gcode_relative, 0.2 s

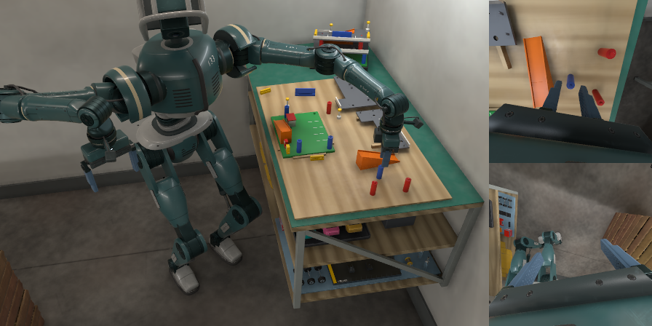R 287 -385 257, 0 0 -100, 0 -100 0, 110. L 606 375 90, 0 1 -100, 70 -71 -1, 34. Base. Camera 1222 -647 1071, -60 45 -66, 63 78 -4

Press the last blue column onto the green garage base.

T2 G91 G1 X-1.5 Y-3.6 Z-10.1 A0.0 B0.0 C7.9 S33.7
